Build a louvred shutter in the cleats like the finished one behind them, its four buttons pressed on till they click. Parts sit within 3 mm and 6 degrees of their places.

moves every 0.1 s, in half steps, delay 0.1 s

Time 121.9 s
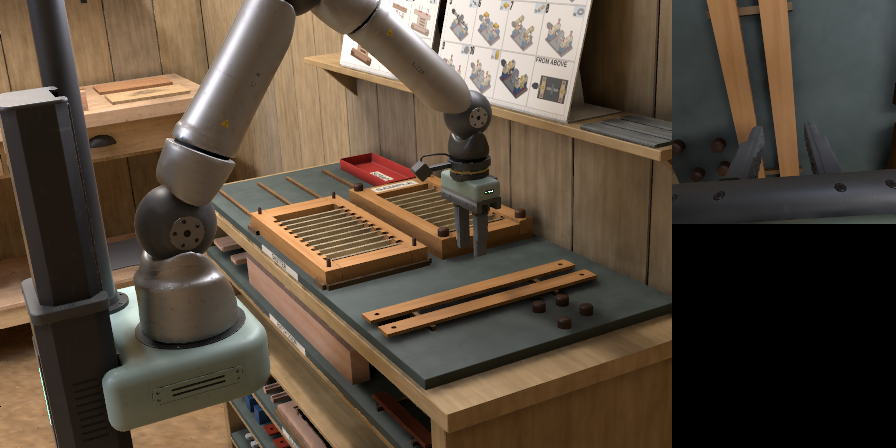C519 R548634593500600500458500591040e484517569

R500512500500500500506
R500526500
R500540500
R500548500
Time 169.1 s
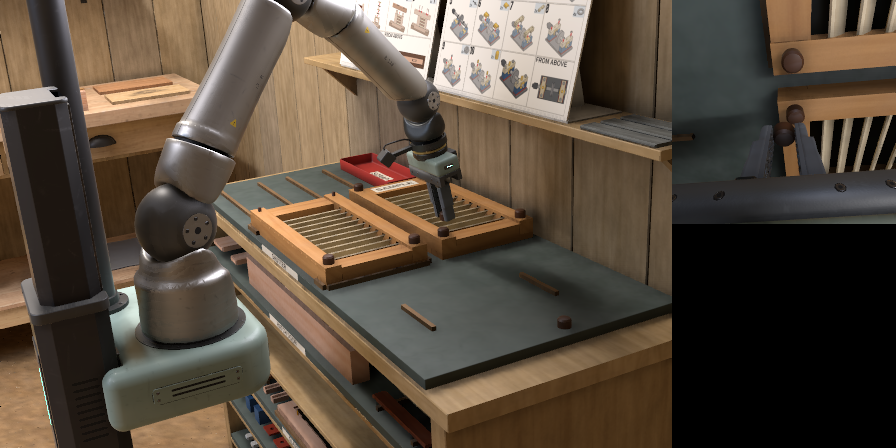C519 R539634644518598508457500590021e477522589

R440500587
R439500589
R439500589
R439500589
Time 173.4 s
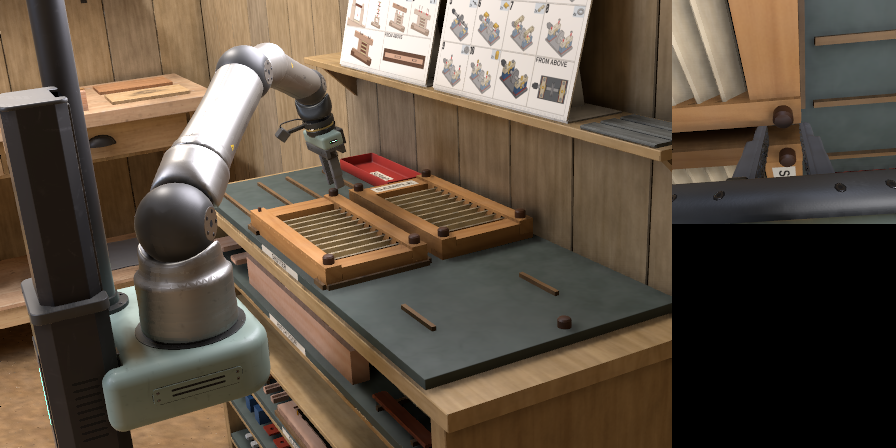C519 R490638720518598508457500590031e456558631

hold
hold
hold
R502502501
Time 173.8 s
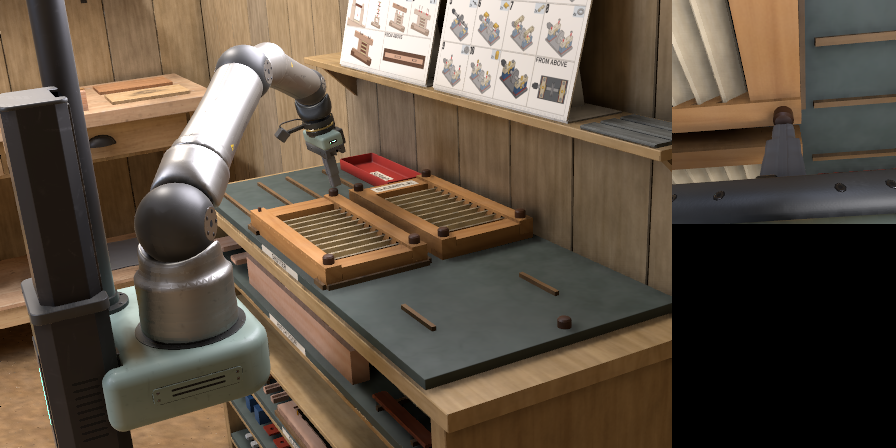C519 R490638720518598508457500590000e456558631

R502510501
R500518500
R500520500
R498524499
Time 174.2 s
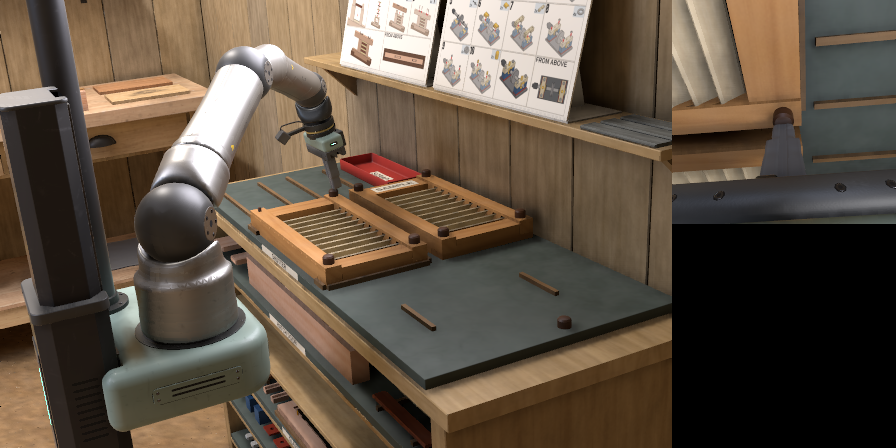C519 R490640720518598509457500590000e456559631

R498526499
R498522499
R500512500
R500500500
R498486499
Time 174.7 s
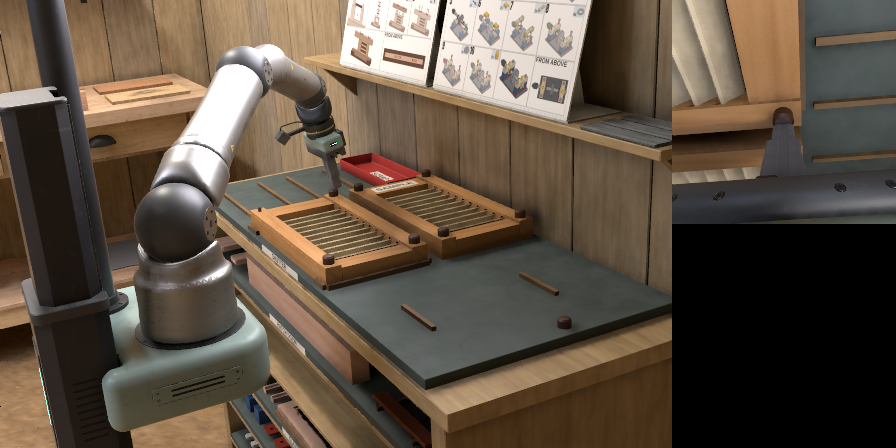C519 R490640720518598509457500590000e456559631

R500476500
R500482500
hold
hold
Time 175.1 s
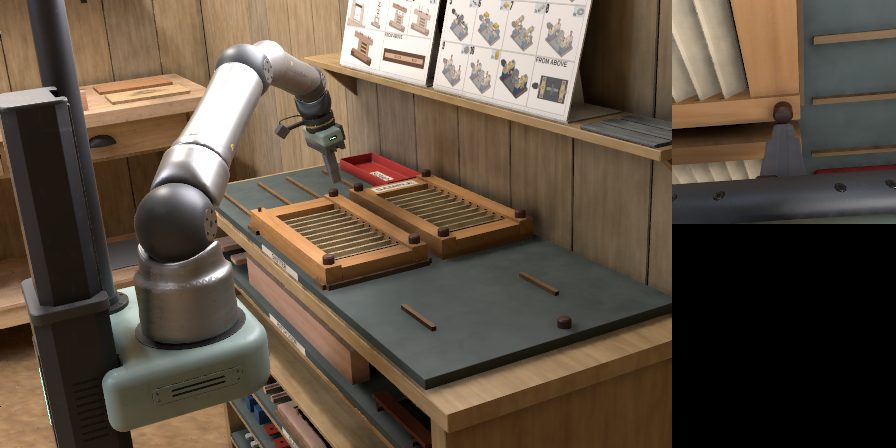C519 R490636720518598508457500590000e456558630

R501500498500500500536
R506496487
R516490472
R532488444
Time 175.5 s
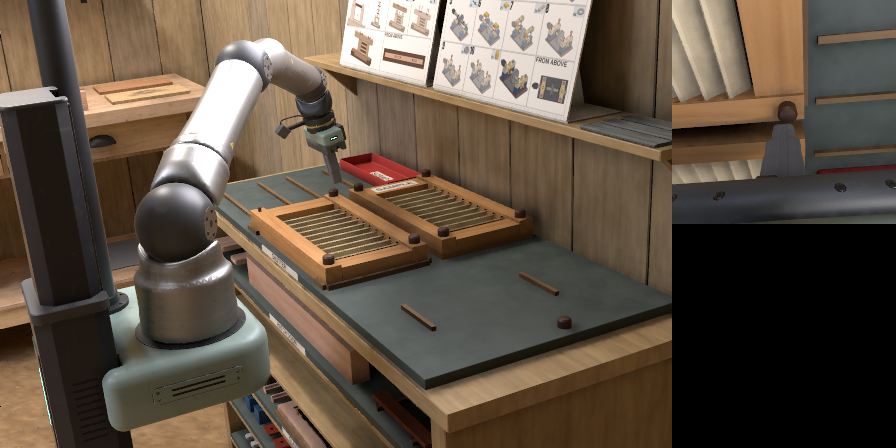C519 R492635717518598508457500590003e457554628

R545494422
R553496410
R552498407
R553500406
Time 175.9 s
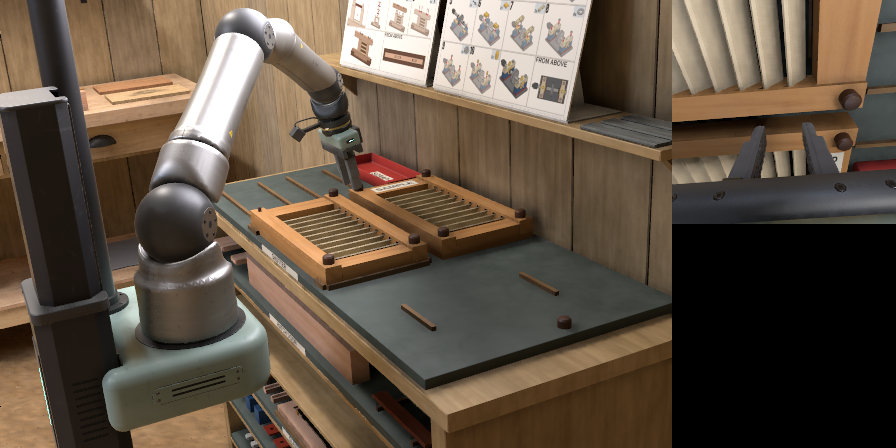C519 R502635698518598509457500590036e460538617

R552500407
R554500408
R555500407
R553500406
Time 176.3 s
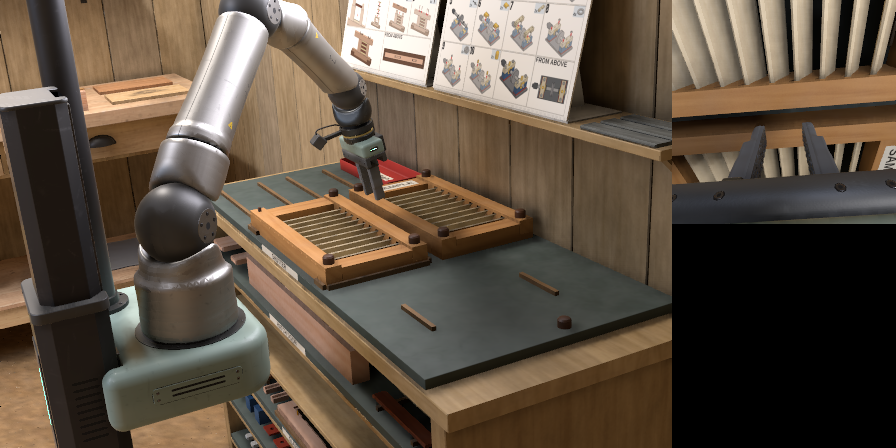C519 R514635677518598509457500590036e465528606

R552500407
R552500407
R555500407
R553500406
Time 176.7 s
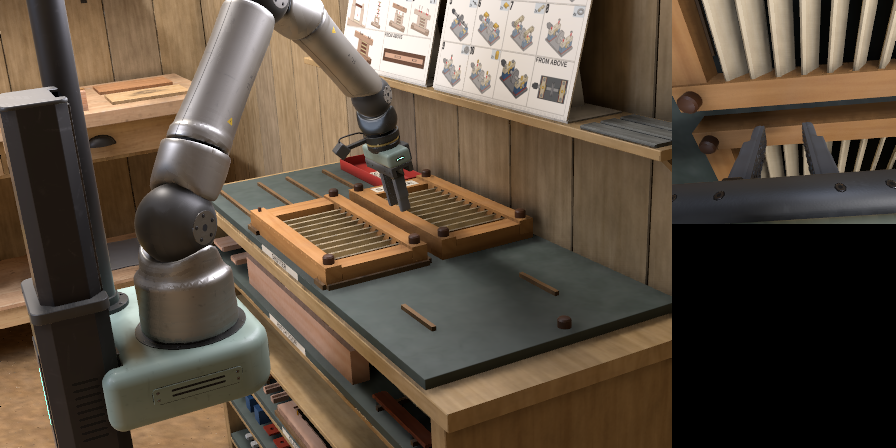C519 R525635656518598509457500590036e470522595

R552500407
R554500408
R555500407
R555498407
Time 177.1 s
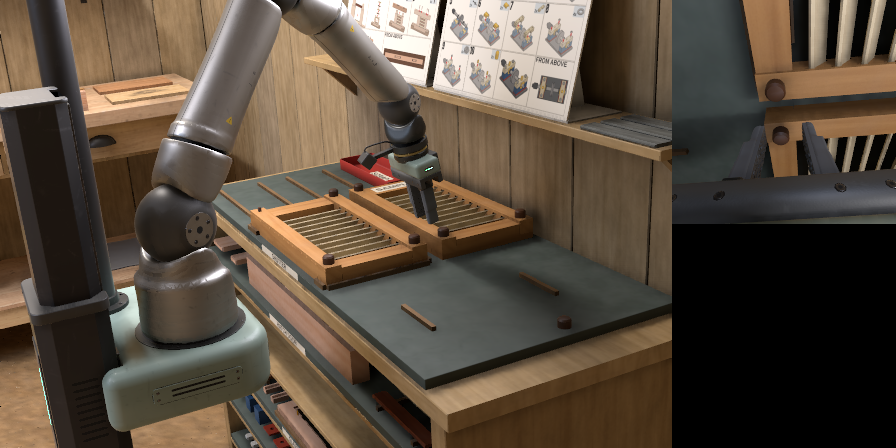C519 R537635635518598509457500590036e475518584

R553500406
R553500406
R552500407
R552500407
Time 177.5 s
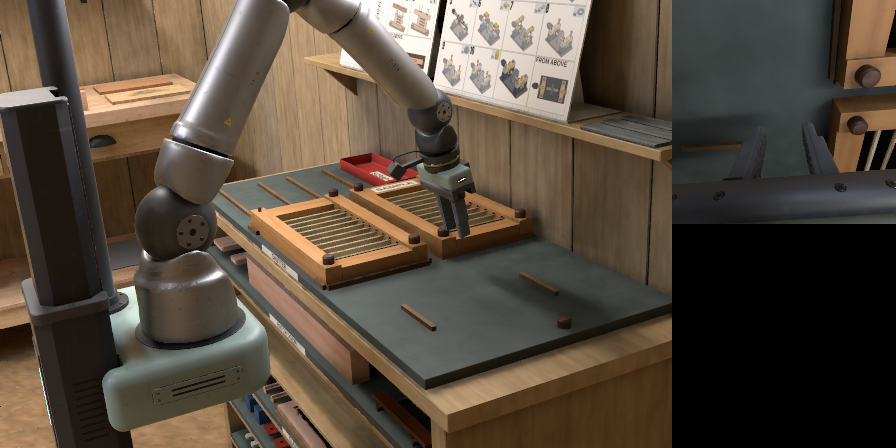C519 R548634614518598509457500590036e480516573

R555500407
R555500407
R552502407
R552502407
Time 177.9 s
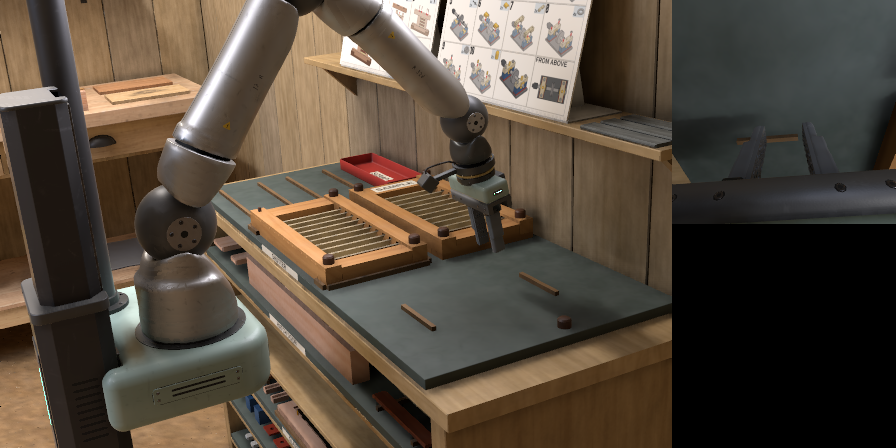C519 R560635593518598509457500590036e486517563

R555504407
R554510408
R551518409
R549528412
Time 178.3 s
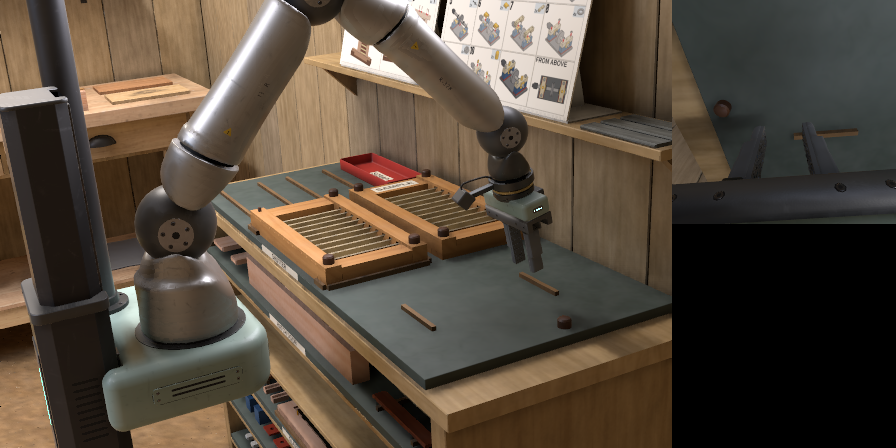C519 R571637572518598509457500590036e494520553

R546532420
R534528441
R520518466
R510508485
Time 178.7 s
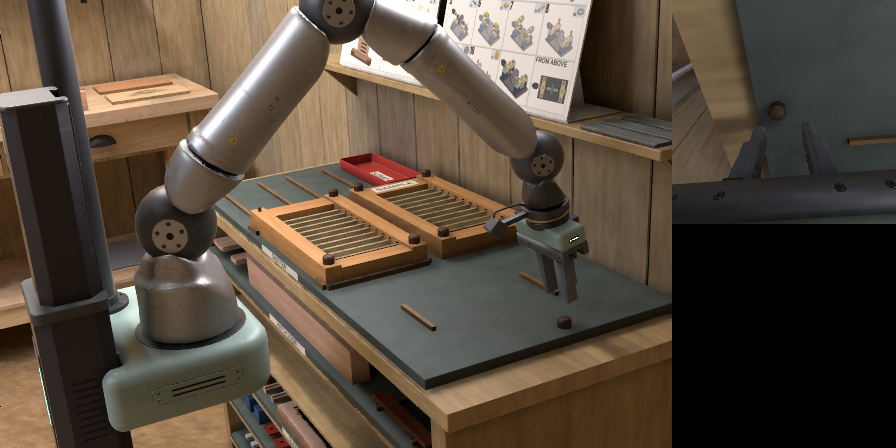C519 R579643559518598509457500590036e500526547

hold
hold
hold
R499510502
R497522501
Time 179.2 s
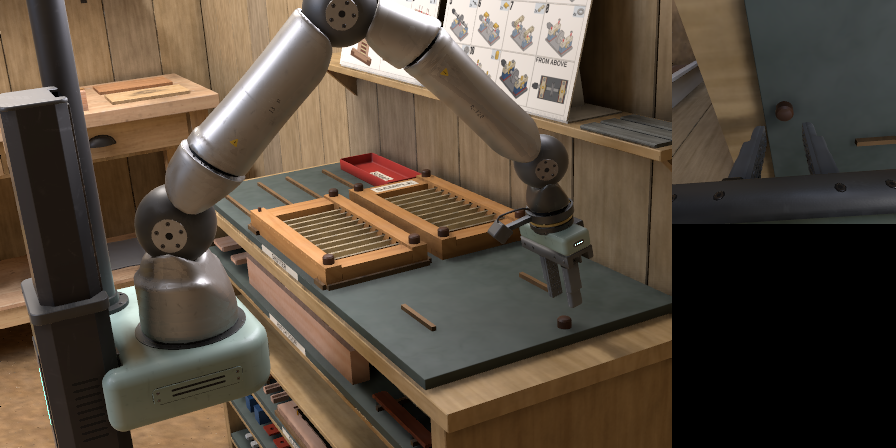C519 R579643558518598509457500590036e501526546

R498536499500502500500
R500542500
R499538502
R499526502
